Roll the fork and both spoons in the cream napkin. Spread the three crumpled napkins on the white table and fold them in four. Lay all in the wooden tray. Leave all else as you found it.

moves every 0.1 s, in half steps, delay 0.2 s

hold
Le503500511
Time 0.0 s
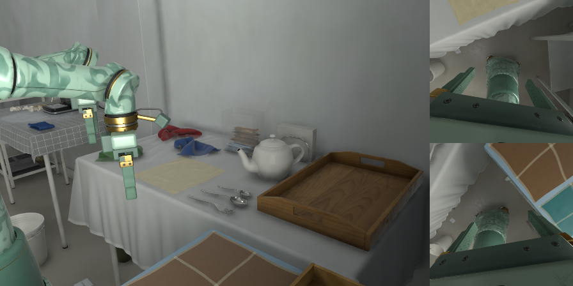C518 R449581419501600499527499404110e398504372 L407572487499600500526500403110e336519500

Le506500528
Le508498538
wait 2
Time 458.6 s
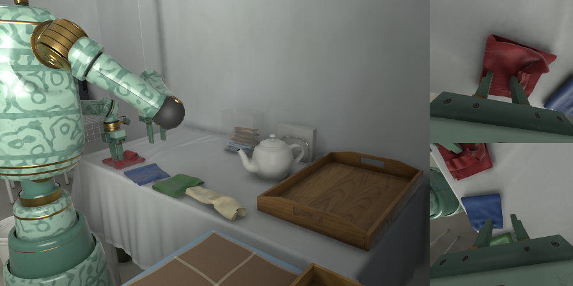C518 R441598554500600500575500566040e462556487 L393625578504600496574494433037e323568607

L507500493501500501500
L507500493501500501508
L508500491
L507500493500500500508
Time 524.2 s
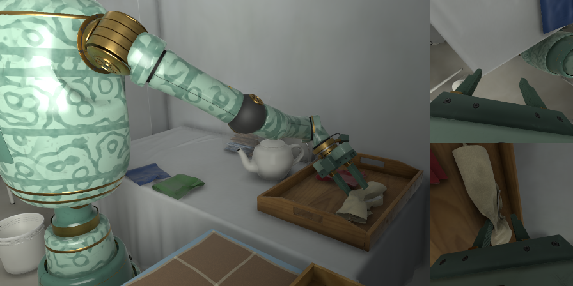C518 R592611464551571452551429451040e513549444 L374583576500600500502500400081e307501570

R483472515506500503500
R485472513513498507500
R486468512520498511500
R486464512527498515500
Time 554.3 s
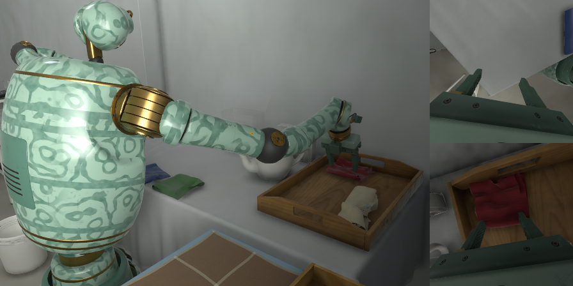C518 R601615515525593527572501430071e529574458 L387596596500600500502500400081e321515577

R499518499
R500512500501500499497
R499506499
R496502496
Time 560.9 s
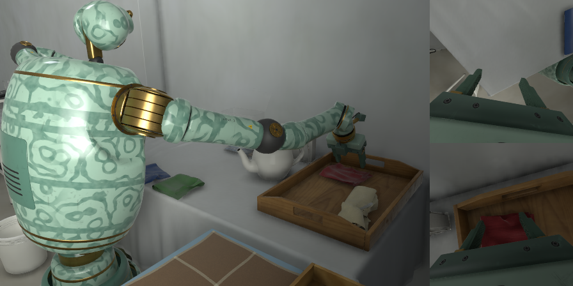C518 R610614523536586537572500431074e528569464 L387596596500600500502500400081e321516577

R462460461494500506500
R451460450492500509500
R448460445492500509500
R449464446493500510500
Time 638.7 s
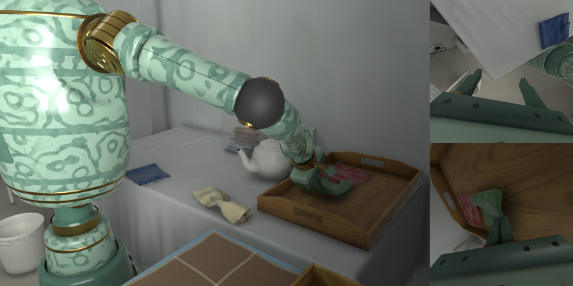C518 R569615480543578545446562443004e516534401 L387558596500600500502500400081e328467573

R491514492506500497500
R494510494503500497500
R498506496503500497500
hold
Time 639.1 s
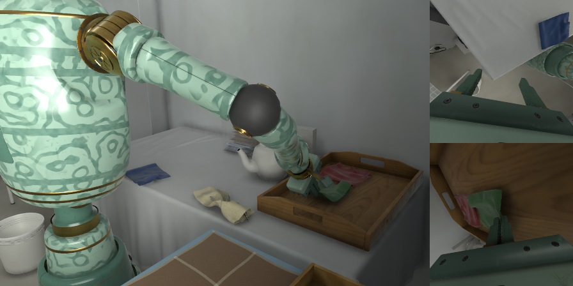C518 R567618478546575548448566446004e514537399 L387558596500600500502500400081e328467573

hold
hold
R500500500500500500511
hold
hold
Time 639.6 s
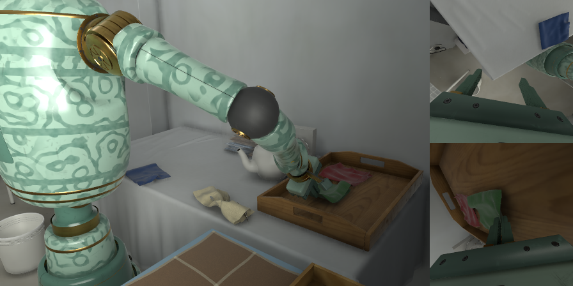C518 R567619477546574548449567446004e513538398 L387558596500600500502500400081e328467573

hold
R499498499
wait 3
R496498496
R491496492500500500503
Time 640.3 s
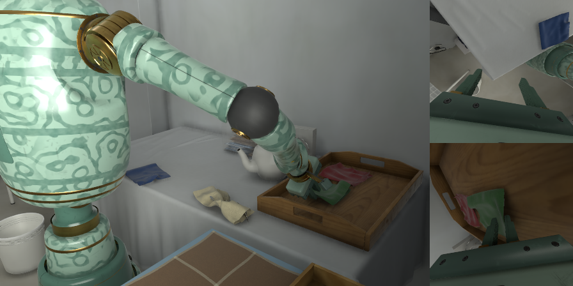C518 R567619477546574548449567446015e513538398 L387558596500600500502500400081e328467573

R484494485
R483492481
R484490482
R487488488
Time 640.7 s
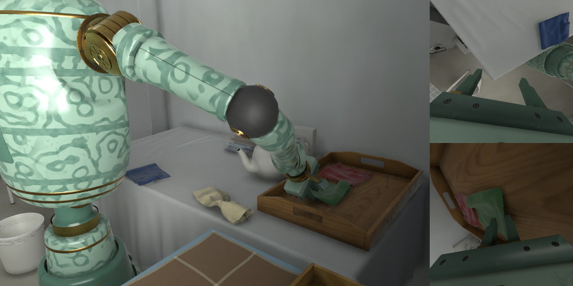C518 R565618475546574548449567446018e512537396 L387558596500600500502500400081e328467573

R491484492497498500500
R494478494493496502505
R498472496486492503500
R497468497483488503506
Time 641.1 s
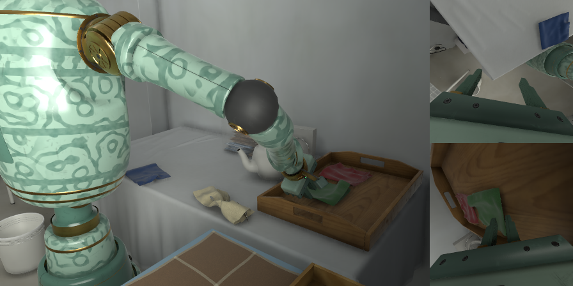C518 R562615473546575548450566445018e511534393 L387558596500600500502500400081e328467573

R499466499482486505500
R497470497482486505504
R499474499486490503500
R499482499492494503500
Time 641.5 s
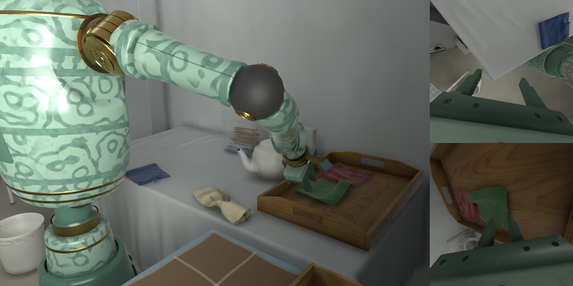C518 R562608472540582542453557433030e514528393 L387558596500600500502500400081e328467573

R500490500496496502500
hold
hold
R500500500500498500503
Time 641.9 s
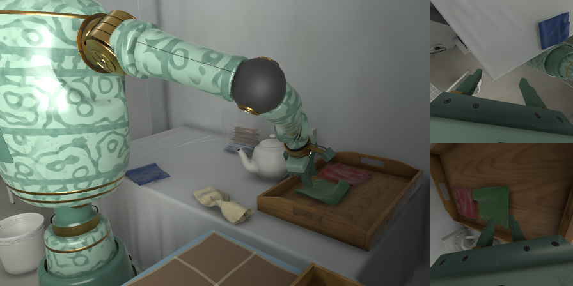C518 R562605472537585538455552427030e515525393 L387558596500600500502500400081e328467573

R500500503497496500505
R502498504496494499500
R504498504494490497504
R506498503491486495500
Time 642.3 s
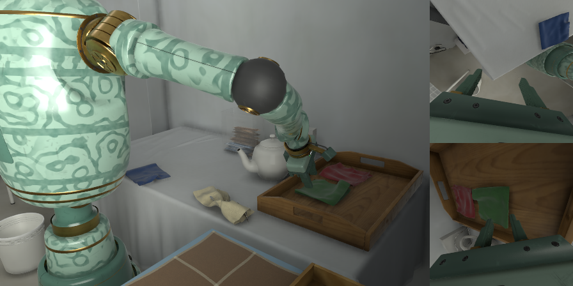C518 R562605472536585538457552426035e515525393 L387558596500600500502500400081e328467573

R506498506491482495500
R507498507490480493500
R509498508487478493506
R509498508487476493500
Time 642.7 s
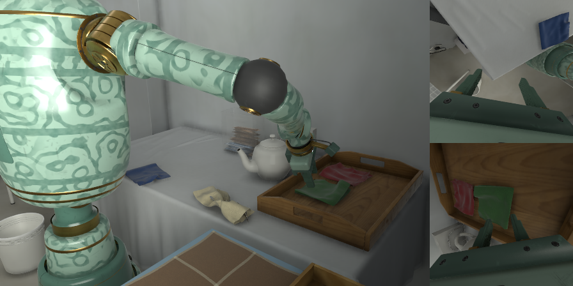C518 R563605473535586537468548419039e515526395 L387558596500600500502500400081e328467573

R509496511487474493500
R510496510484472493500
R512496511484470493506
R512496514486468492500
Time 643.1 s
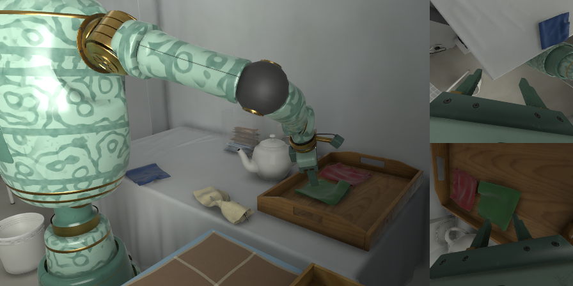C518 R565605475533588535486541410045e517527397 L387558596500600500502500400081e328467573

R512496511486468492500
R512498511484468493500
R512498511483466492506
R513496512484466493500
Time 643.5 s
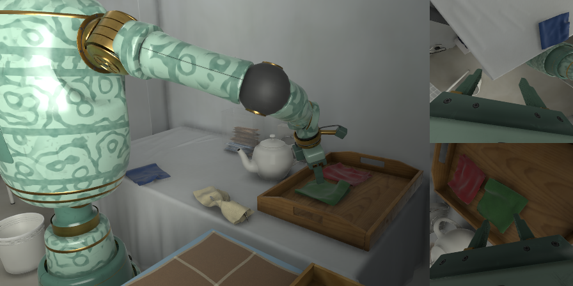C518 R568604478530590532510530405051e518528401 L387558596500600500502500400081e328467573

R512496511484466493500
R510496513487468493500
R512498511487468493506
R512496511489470495500
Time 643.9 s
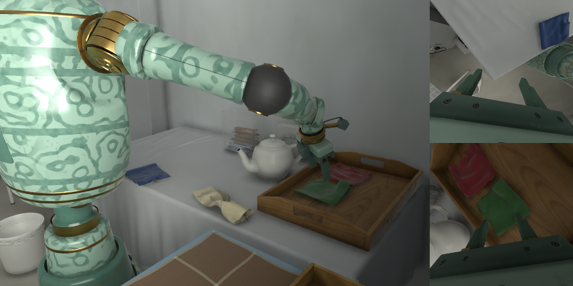C518 R570604480527592528535518408057e520529407 L387558596500600500502500400081e328467573

R510496510487472496500
R509498508490474496500
R509498508490474496505
R507498507491478497500
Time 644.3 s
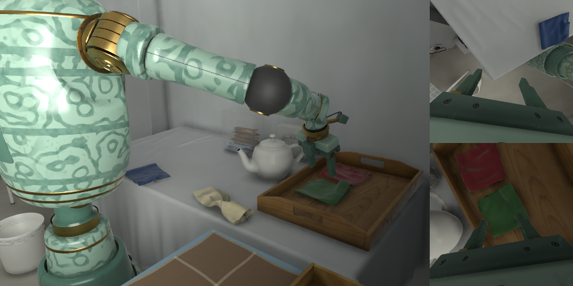C518 R573603483524594525555508417063e521530411 L387558596500600500502500400081e328467573

R507498507491480497504
R506496506494484497500
R504498504496488499500
R503498503497492497500
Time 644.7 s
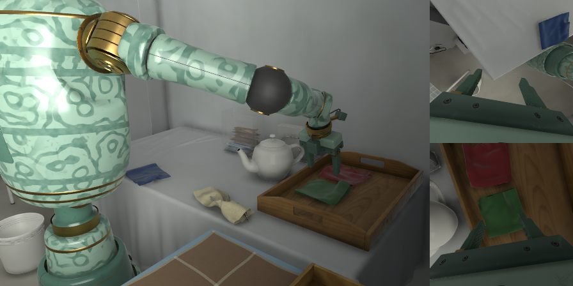C518 R574603484522595523568502427072e522531415 L387558596500600500502500400081e328467573

R501498501499494499500
hold
R500500500500500500503
hold
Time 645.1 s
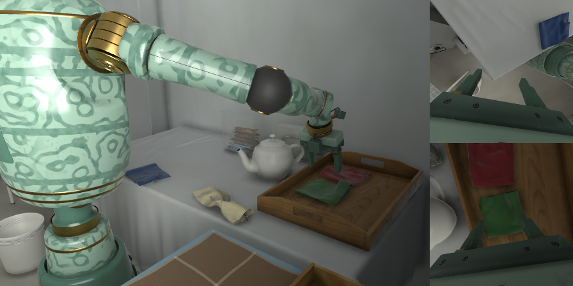C518 R575603485521595523573500431072e522531417 L387558596500600500502500400081e328467573

hold
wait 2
R507506507503500497500
R516516518507500493500
R526526531511500488500
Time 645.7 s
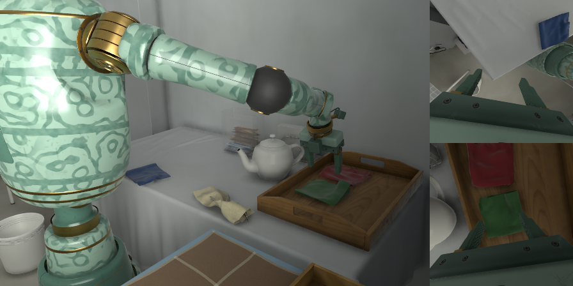C518 R575603485521595523573500431075e522531417 L387558596500600500502500400081e328467573

R535532536514500486500
R532536533514500486500
R525536526511500488500
R517532517507500493500
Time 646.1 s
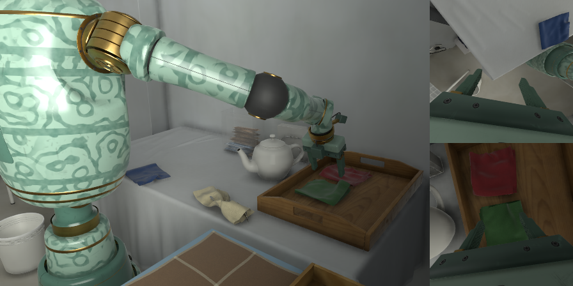C518 R580608491528591529573500431075e521535422 L387558596500600500502500400081e328467573

R509528508504500496500
R503528503
R501526501
R503520503501500499500
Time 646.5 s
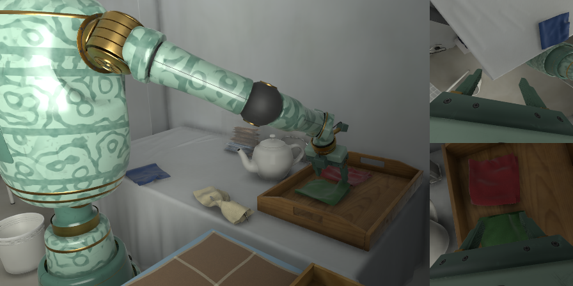C518 R584615495532588534573500431075e519540428 L387558596500600500502500400081e328467573

R503512503
R504506504
R506502508
R509498508
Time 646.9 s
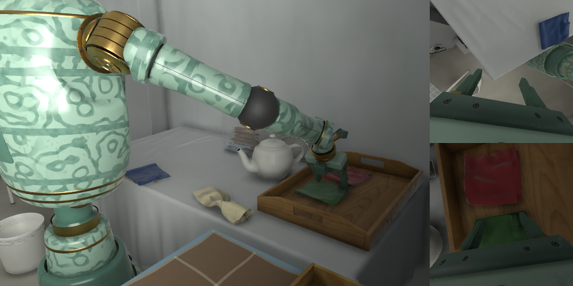C518 R585620495533588535573500431075e518543431 L387558596500600500502500400081e328467573

R510498510
R510498510
R509498508
R506500508
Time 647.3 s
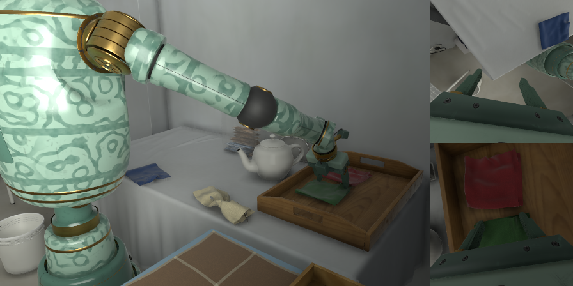C518 R587620497533588535573500431075e518543435 L387558596500600500502500400081e328467573

R504500504
hold
hold
R500498500
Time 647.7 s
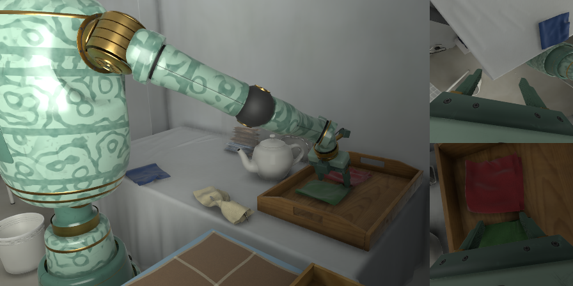C518 R588620499533588535573500431075e517544439 L387558596500600500502500400081e328467573

hold
R500498500
R500494500
R499486499
R497476497
R497470494
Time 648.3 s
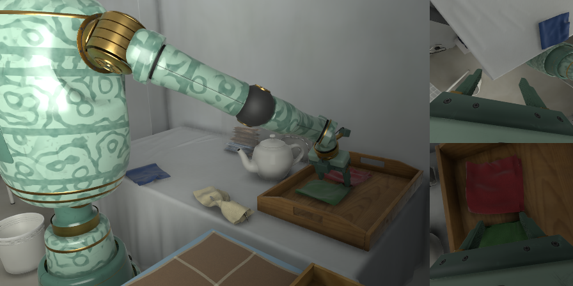C518 R588619499533588535573500431075e517543439 L387558596500600500502500400081e328467573

R497466494499500501500
R494466494497500503496
R487464490496500504500e514474471
R481464482494500506496
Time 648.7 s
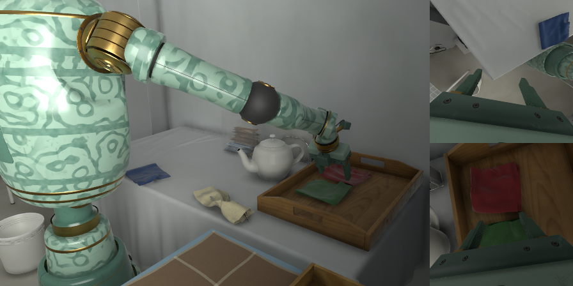C518 R588613498533588534573500431075e519541434 L387558596500600500502500400081e328467573

R470460471492500509500
R462458464490500510497
R460458461489500512500
R458464463489500512496
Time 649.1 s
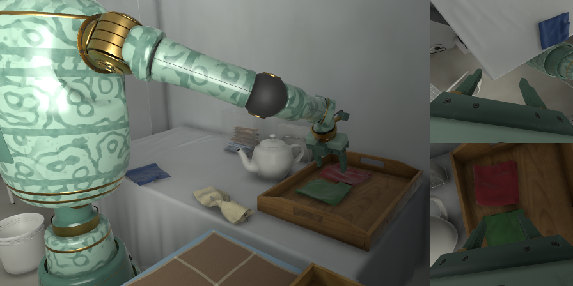C518 R583605494529591530572499431064e522535426 L387558596500600500502500400081e328468573

R467474471490498510500
R477482478493498507500
R488492489497500506500
hold
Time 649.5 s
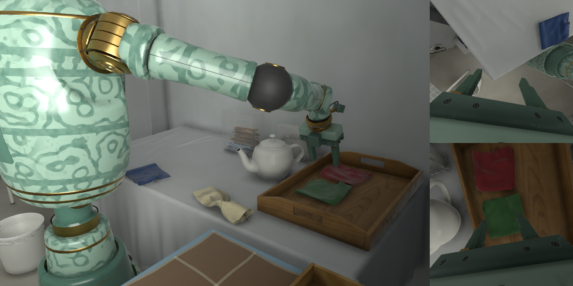C518 R575598487523594523573499432060e522530417 L387558596500600500502500400081e328467573

hold
hold
hold
R491496495499500501497
R484492490497500503496
